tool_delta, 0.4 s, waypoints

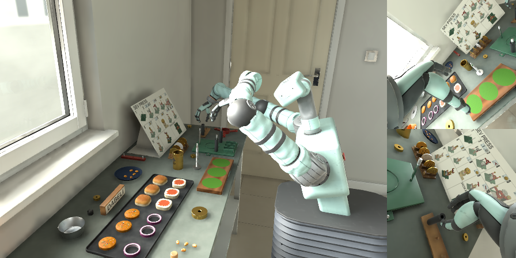R 64 628 1777, 0 100 0, -97 0 -25, 31, tips 13 18 105, 17 61 105, 3 61 105. L 138 445 1263, 0 100 0, 95 0 -32, 81, tips 13 10 103, 18 -89 104, 3 -90 105. Base. Camera 1531, 0 36 93, 100 -1 0

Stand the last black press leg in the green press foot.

R500499546500500499499t500500499i500500500m500500499 L500500500500500500500
